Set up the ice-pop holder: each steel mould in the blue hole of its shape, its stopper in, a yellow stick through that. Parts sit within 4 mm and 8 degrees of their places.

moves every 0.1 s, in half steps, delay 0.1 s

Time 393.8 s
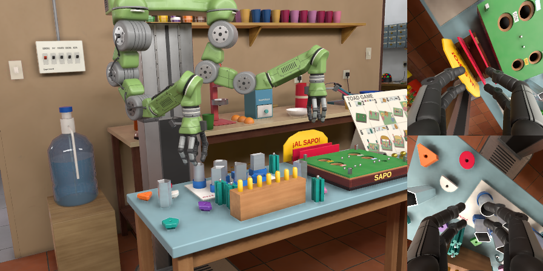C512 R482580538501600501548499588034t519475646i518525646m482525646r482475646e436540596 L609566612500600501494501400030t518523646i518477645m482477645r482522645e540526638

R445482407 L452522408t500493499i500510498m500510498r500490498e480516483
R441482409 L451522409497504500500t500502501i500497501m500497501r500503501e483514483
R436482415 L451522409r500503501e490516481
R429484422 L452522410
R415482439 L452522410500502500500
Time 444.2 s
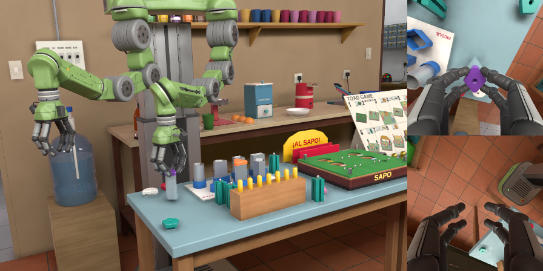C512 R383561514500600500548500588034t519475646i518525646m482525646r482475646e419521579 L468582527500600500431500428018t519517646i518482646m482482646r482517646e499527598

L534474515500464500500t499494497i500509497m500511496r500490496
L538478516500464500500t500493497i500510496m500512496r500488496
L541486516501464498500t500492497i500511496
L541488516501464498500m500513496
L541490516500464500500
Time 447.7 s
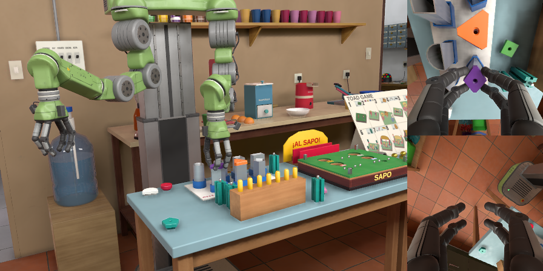C512 R383561514500600500548500588034t519475646i518525646m482525646r482475646e419521579 L505586539500600500540500408021t519518646i518481646m482481646r482519646e516539614

hold
Lt500502500i500498500m500498500r500502500
Lt500507500i500493500m500493500r500507500
Lt499509500r500508500
Lt499506500i500496500m500495500r500505500
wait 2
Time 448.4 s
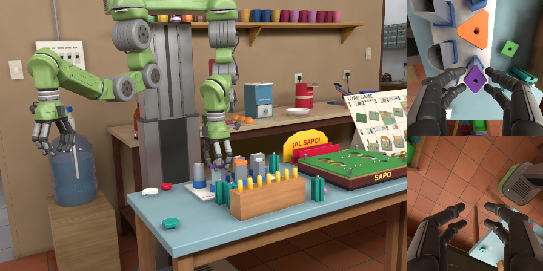C512 R383561514500600500548500588034t519475646i518525646m482525646r482475646e419521579 L505586539500600500540500408036t518526646i518475646m482474646r482526646e516539614

L500496503
L500482503
L496470505t500503500i500497500m500497500r500503500
L470466514500502500500
L441468521501506498500
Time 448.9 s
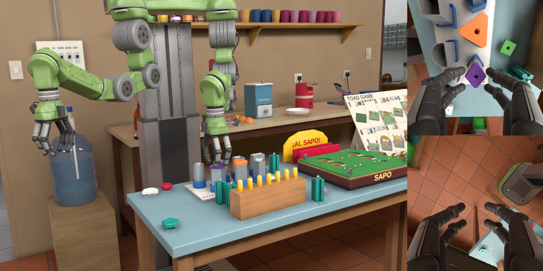C512 R383561514500600500548500588034t519475646i518525646m482525646r482475646e419521579 L501580541500600500539500408041t518529646i518472646m482472646r482528646e515538614

L421484525500506500500
L410504529500506500500
L407514529502506501500
L410516529502506501500
L412522530499506502500
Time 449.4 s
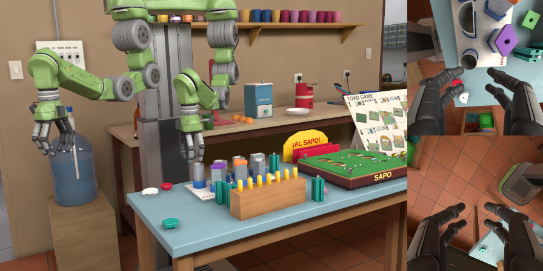C512 R383561514500600500548500588034t519475646i518525646m482525646r482475646e419521579 L479581548501600501534500406042t518529646i518472646m482471646r482529646e508538616

L413530529499506502500
L420546527
L435556521500504503500
L459558515500506503500
L479552509
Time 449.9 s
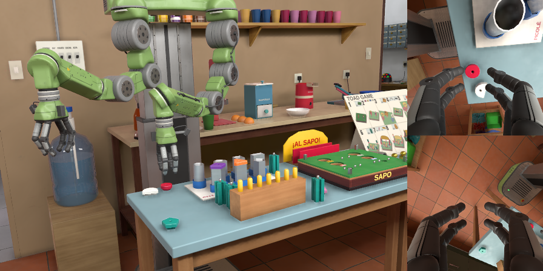C512 R383561514500600500548500588034t519475646i518525646m482525646r482475646e419521579 L460594554501600501529501404042t518529646i518472646m482471646r482529646e502543617

L493536505499502502500
L500518503
hold
hold
hold
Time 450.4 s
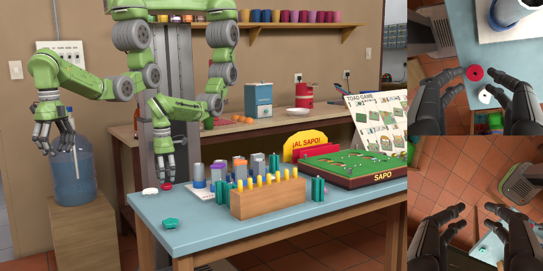C512 R383560514500600500548500588034t519475646i518525646m482525646r482475646e419521579 L459599554500600501528500404042t518529646i518472646m482471646r482529646e502545618

L503512503
L504524501t500498500i500502500m500503500r500498500
L504528501t500493500i500507500m500508500r500492500
L502528501t500489500i500511500m500512500r500488500
L500518503t500490500
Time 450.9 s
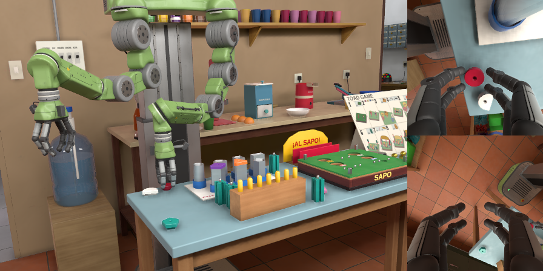C512 R383561514500600500548500588034t519475646i518525646m482525646r482475646e419521579 L460605554500600501528501404031t518523646i518477646m482477647r482523647e502546618

L500508503t500498500i500505499m500505499r500495499
Lt500495498i500509497m500510496r500491496
Lt500491496i500515494m500516493r500485493
Lm500515494r500485494
Lr500486495
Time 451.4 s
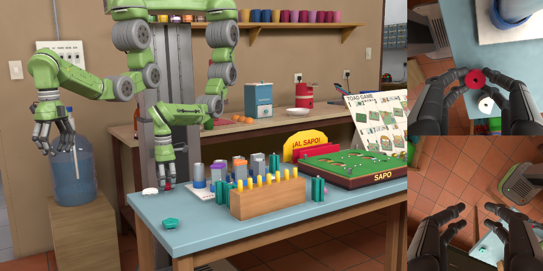C512 R383561514500600500548500588034t519475646i518525646m482525646r482475646e419521579 L459606554500600501528500404022t518519645i518481645m482482645r482519645e502546618

L502498504i500513496m500513496
L502494504
L502478501
L502456501
L512428502
L523408501
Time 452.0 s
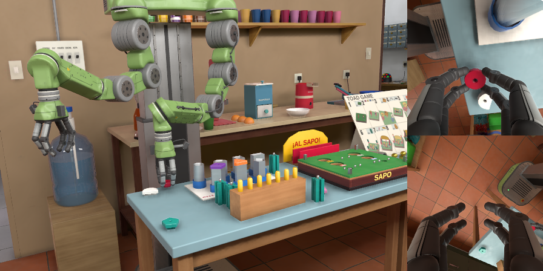C512 R383561514500600500548500588034t519475646i518525646m482525646r482475646e419521579 L461597554500600500528500404022t518519645i518481646m482482646r482519645e502544618

L545408499
L567420498
L589444496
L600468495
Re498502499 L589490496e530486514
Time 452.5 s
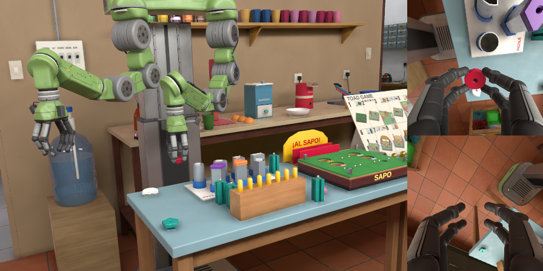C512 R383561514500600500548500588034t519475646i518525646m482525646r482475646e419521579 L477580553499600500529500404022t518519645i518481646m482482646r482519645e509539620

L569502498
L538508501
L512510502
hold
hold
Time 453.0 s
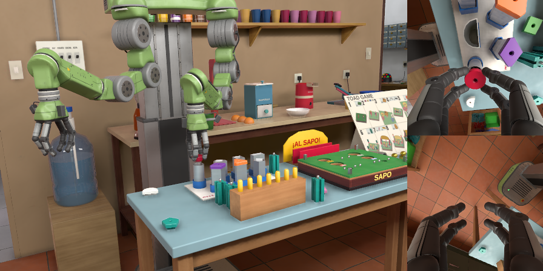C512 R383561514500600500548500588034t519475646i518525646m482525646r482475646e418521578 L489581552500600501528501404022t518519645i518481646m482482646r482519645e512539622

hold
hold
L503506503t500486495i500521491m500521491r500479492
L503514503t500481492i500528487m500528487r500473488
L502520504i500528486m500528486r500472487
L500520503
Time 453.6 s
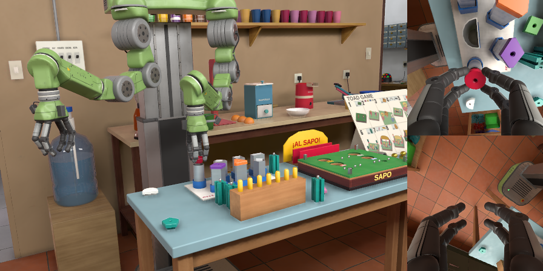C512 R383561514500600500548500588034t519475646i518525646m482525646r482475646e419521578 L489584552500600501528501404020t519518645i518482645m482483645r482518645e512540623

L500518503m500527487
L500520503
L502522504
L502524504e500520503
L502526504e500520503
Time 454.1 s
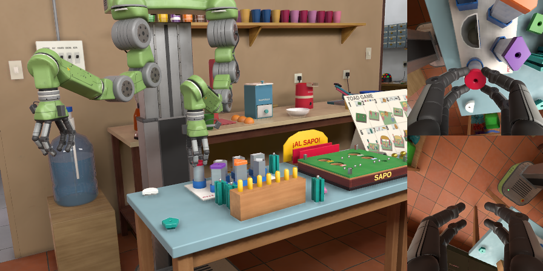C512 R383560514500600500548500588034t519475646i518525646m482525646r482475646e418521578 L489586552500600500529500404020t519518645i518483644m482483645r482518645e512542623

L503522503t500487495i500521492m500521491r500479491e500512503
L503514503t500496499i500508498m500507498r500492498e500504503
L502504504t500501500i500500501m500500501r500501500e500500503
L502502504i500499500m500499500e500500503
Le500502503
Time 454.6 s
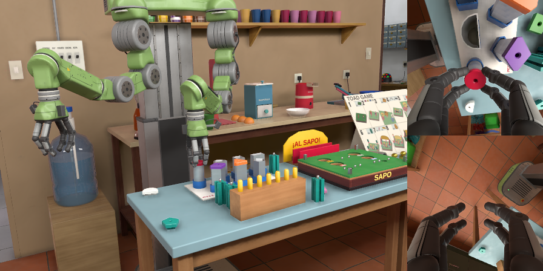C512 R383561514500600500548500588034t519475646i518525646m482525646r482475646e418521578 L489586552500600500528500404024t519520645i518480645m482481646r482520645e512542623

Li500501500r500499500
Li500502500
L500500503t499503500i500499500m500498500r500502500
L500486503t499507501i500494501m500493501r500507501
L494472500t499509501i500492501m500491501r500509501
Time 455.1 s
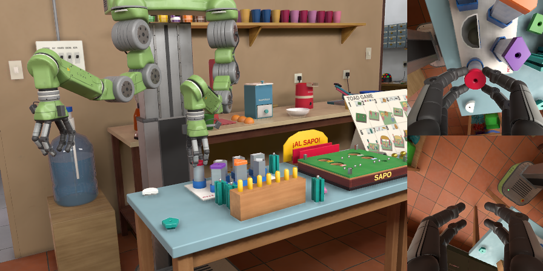C512 R383560514500600500548500588034t519475646i518525646m482525646r482475646e418521578 L489585552500600501528500404026t519521645i518480645m482480645r482521645e512542622

L464468493500504500500t500508501i500491501m500490501
L431476486500506500500t500503501i500496501m500496501r500503501
L410496482500506500500t500500501
L405516480500508500500
L405526480499508502500m500501500
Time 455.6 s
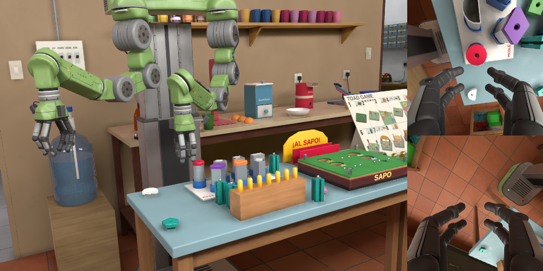C512 R383560514500600500548500588034t519475646i518525646m482525646r482475646e418521578 L470582548501600501523501403041t518528647i518472646m482472647r482528647e504539614

L406530481499508502500
L410540482499508502500
L419550484497508503500
L444556489497506503500
L468552494497506503500
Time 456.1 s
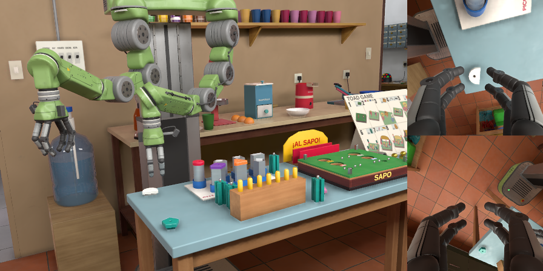C512 R383560514500600500548500588034t519475646i518525646m482525646r482475646e419521579 L449592544501600501517501401041t518528647i518472647m482472647r482528647e492537606

L487536500
L499518502
hold
hold
hold
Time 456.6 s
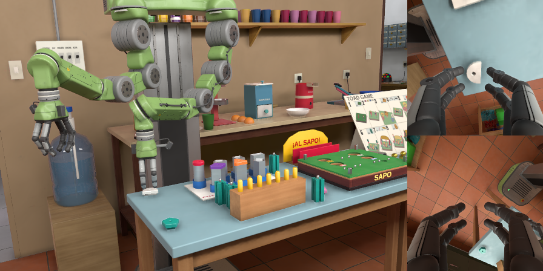C512 R383560514500600500548500588034t519475646i518525646m482525646r482475646e419521579 L446599543500600500515500401041t518528647i518472647m482472647r482528647e491538606

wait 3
L502500501
hold
L500500503
hold
hold
L503512503
L503524503500498500500t500497500i500503500m500503500r500497500
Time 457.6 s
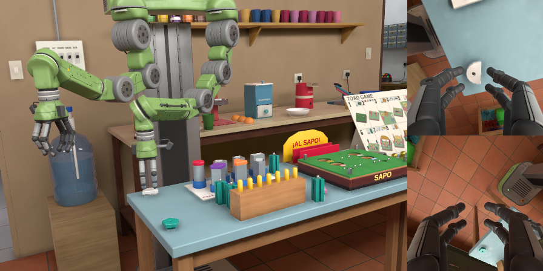C512 R383561514500600500548500588034t519475646i518525646m482525646r482475646e419521578 L447600543500600500515500401041t518528647i518472647m482472647r482528647e491538606

L502528504t500495500i500508500m500508500r500494500
L500526503t500495500i500510500m500505500
L500516503t500495500i500505500m500505500r500494500
L500506503t500495500i500504500m500505500r500494500
Lt500498499m500502499r500497499
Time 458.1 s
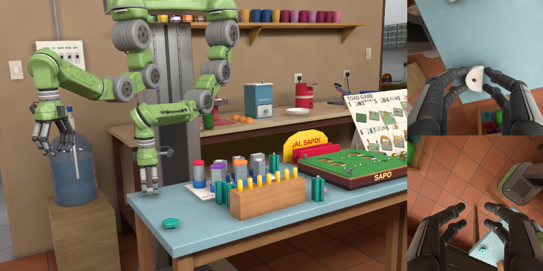C512 R383561514500600500548500588034t519475646i518525646m482525646r482475646e419521578 L447606543500600500516500401027t518522647i518480647m482478647r482522647e491539606

Lt500495498i500509497m500508497r500492497
Lt500491497i500515495m500514495r500487495
L503494503t500489496i500517493m500516494r500484494
L503476503500498500500i500516494m500515495
L503456503500496500500
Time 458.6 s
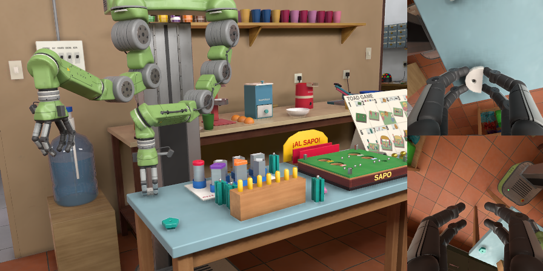C512 R383561514500600500548500588034t519475646i518525646m482525646r482475646e419521578 L447604543500600500516500401022t518520646i518482646m482481646r482519646e492539606

L507428504500494500500
L518406507500492500500
L534400513500490500500
L554410519501490498500
L576432525501490498500
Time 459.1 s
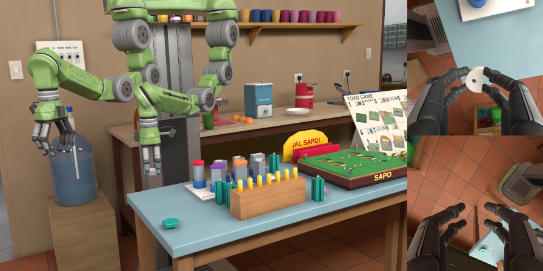C512 R383561514500600500548500588034t519475646i518525646m482525646r482475646e419521578 L454582545500600500524500403022t518520646i518482646m482481646r482519646e496537608

L595458527501490498500
L605482531501490498500
L608498533501488498500
L608504533501488498500
L608506533503490497500
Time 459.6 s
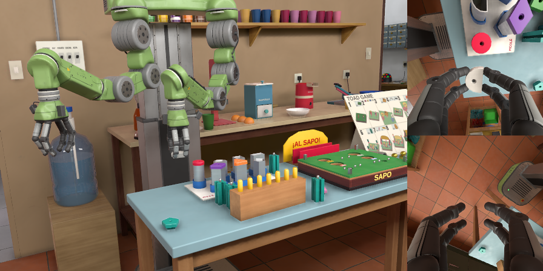C512 R383560514500600500548500588034t519475646i518525646m482525646r482475646e419521578 L478576552499600499533500406022t518520646i518482646m482481646r482519646e509539620

L608506533503490497500
L605508533501490498500
L589514528501492498500
L566518521501494498500
L537516512
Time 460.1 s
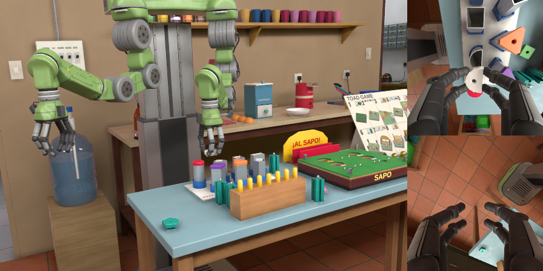C512 R383560514500600500548500588034t519475646i518525646m482525646r482475646e418521578 L506579559499600500541501409022t518520646i518482646m482481646r482519646e518541631

L513512506500498497500
hold
hold
hold
hold
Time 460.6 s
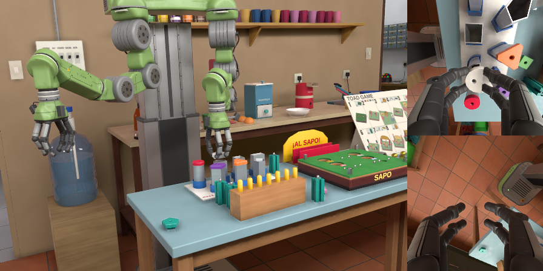C512 R383561514500600500548500588034t519475646i518525646m482525646r482475646e418521578 L507581559501600500542500409022t518520646i518482646m482481646r482519646e518542632

L502508504500498500500t500484494i500523490m500522491r500477490
L500516506500496500500t500479491i500529485m500528487r500471486
L499518504i500530485m500529487r500470486
L500520503
L500520503
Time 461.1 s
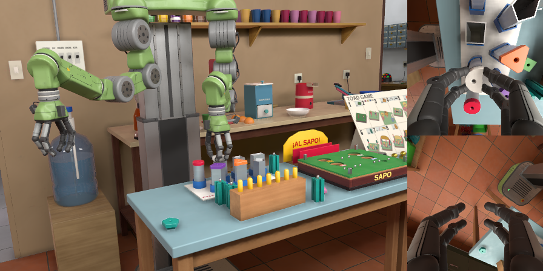C512 R383560514500600500548500588034t519475646i518525646m482525646r482475646e418521578 L507585559501600500544500410021t518519646i518483645m482481645r482519646e518544632

L502522504
L502524504
L502526504
L500526506
L500524506t500485494i500523491m500522491r500477491
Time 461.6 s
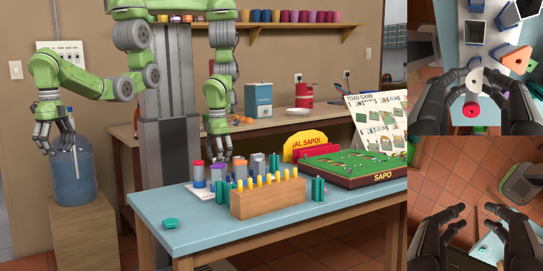C512 R383560515500600500548500588034t519475646i518525646m482525646r482475646e418521578 L508586559501600499544499410021t518519646i518483645m482482645r482519645e518545633

L500514506t500495499i500508498m500508498r500492498
L499506504t500501500i500500501m500500501r500500501
L500504503i500499500m500499500r500501500
L500504503502500501500i500499500m500499500
hold
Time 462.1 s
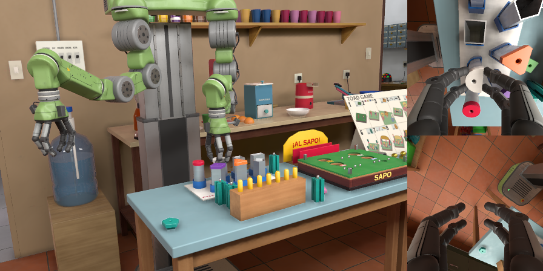C512 R383561514500600500548500588034t519475646i518525646m482525646r482475646e418521578 L507586559500600500544500410025t518521646i518481645m482479646r482521646e518544633

L500504506
L500502506t500502500i500498500m500498500r500502500
L500488503t500507500i500492500m500493500r500506500
L504472498500496500500t500503501i500495501m500496501r500503501
L515456476500488500500t500500501i500497501m500499501r500501501
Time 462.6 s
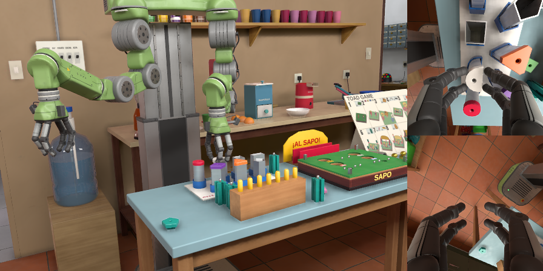C512 R383561514500600500548500588034t519475646i518525646m482525646r482475646e418521578 L508582559500600501546500411035t518526646i518475646m482475646r482525646e518543632

L527452452500482500500i500501501
L538464433500480500500
L546480421500478500500i500501500
L548492418500476500500
Re500502500 L547502419497476500500e514474431
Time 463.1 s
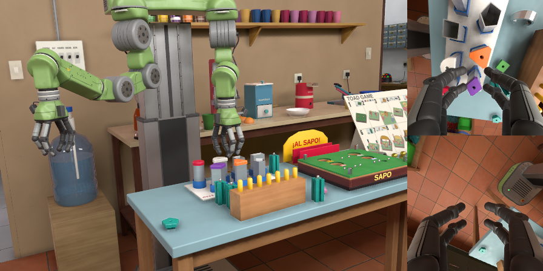C512 R383561514500600500548500588034t519475646i518525646m482525646r482475646e418521578 L517576540500600502561501421031t518523647i518476647m482477646r482524647e519536613

L545524425497476500500
L538548436497476500500
L529570453497476497500
L519582469497478497500
L510576485497482500500
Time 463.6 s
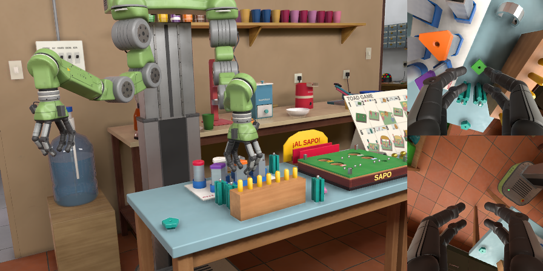C512 R383561514500600500548500588034t519475646i518525646m482525646r482475646e418521578 L526592524500600502578501438031t518523647i518476646m482477646r482524647e522536600

L504560495497486500500
L500538503497492500500
L499518504
L500506503
hold
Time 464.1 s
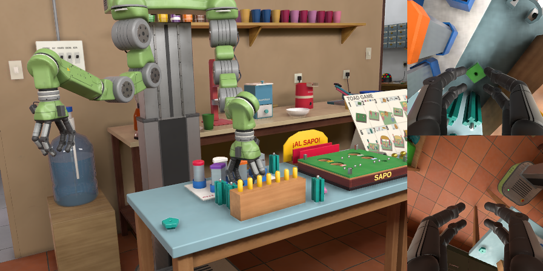C512 R383561514500600500548500588034t519475646i518525646m482525646r482475646e418521578 L527599523500600501581501442031t518523647i518476646m482477646r482524647e522538600

hold
hold
L499512504498498499500e499514502
L499524504t500497500i500502500m500503500r500496500
L500530503t500495500i500505500m500505500r500494500
L500524500t500495500
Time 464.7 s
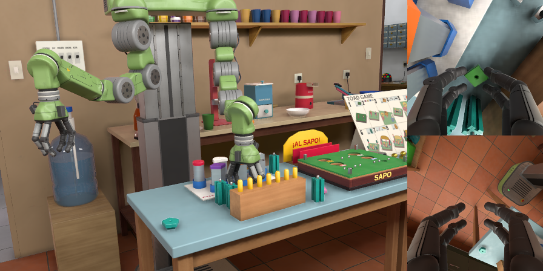C512 R383560514500600500548500588034t519475646i518525646m482525646r482475646e418522578 L526604523500600500582500442025t518520647i518479646m482480647r482520647e522541600

L500518503t500495500i500505500m500505500r500494500
L500508503t500495500i500505500m500505500r500495500
Lt500499500i500501500m500501500r500498500
Lt500496498i500507497m500507497r500493497
Lt500491496i500513495m500513495r500487494
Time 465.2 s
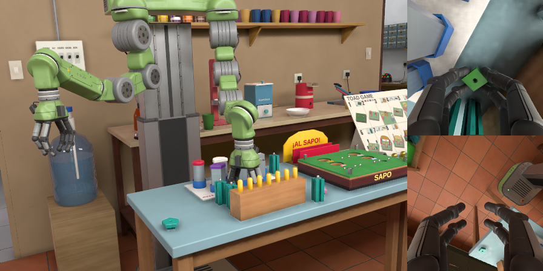C512 R383560514500600500548500588034t519475646i518525646m482525646r482475646e418522578 L526606523501600500582500442019t519517646i518483646m482483646r482517647e522541600

Lt500488495i500516493m500516493r500483492
L500498503i500515495r500484494
L502494504t500490496r500485494
L500480503500498500500i500514495
L502460504500496500500
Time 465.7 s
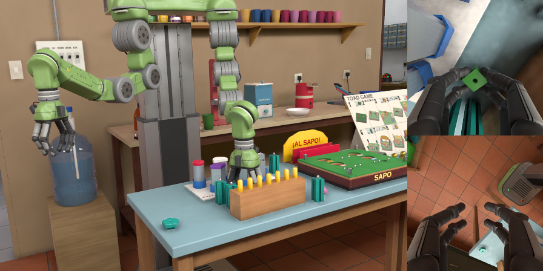C512 R383561514500600500548500588034t519475646i518525646m482525646r482475646e418522578 L526605523500600500582500443016t519515646i518484646m482484645r482515646e522541600

L501434508499492502500m500514495
L500414516499486502500
L500406531500484500500
L499410548501484498500
L496428570502484501500
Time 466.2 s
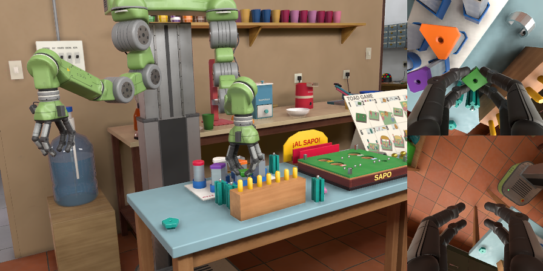C512 R383561514500600500548500588034t519475646i518525646m482525646r482475646e418522578 L526581531500600499589499454016t519515646i518484646m482484646r482515646e522539605

L496450588502482501500
L497476600503482500500
L496494604503484500500
L495504605503484500500
L496508601502484501500
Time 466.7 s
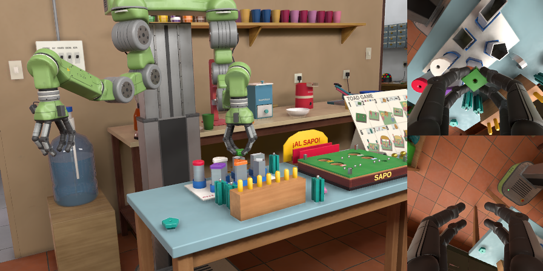C512 R383560514500600500548500588034t519475646i518525646m482525646r482475646e418522578 L525577558500600499595500469016t519515646i518484646m482484646r482515646e521541628

L498514587502486501500
L499518564501490498500
L500518534501494498500
L500512513
L500506503
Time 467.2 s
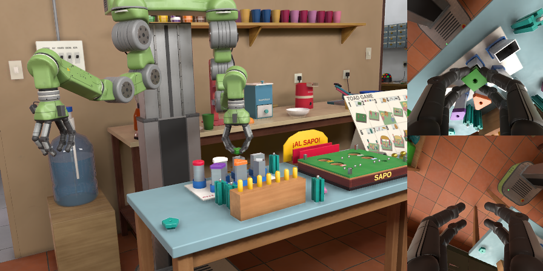C512 R383560514500600500548500588034t519475646i518525646m482525646r482475646e418522578 L525581569500600499597499475016t519515646i518484646m482484646r482515646e520544642

Le499462507
hold
hold
hold
L505506504500504500500t499488495i501518492m501518493r501482493
L505514504500506500500t499481491i501528486m501527487r501473487
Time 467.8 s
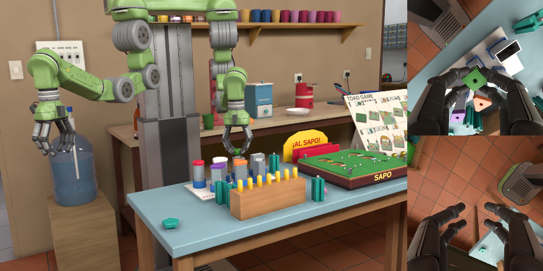C512 R383560514500600500548500588034t519475646i518525646m482525646r482475646e418522578 L525581569501600499596499474016t519515646i518484646m482484645r482515646e520545642

L505520504500506500500t499480490i501529485m501529485r501471485
L503520503e499504507
L500518503e500502506
L499520504m501528486e500506506
L499524504
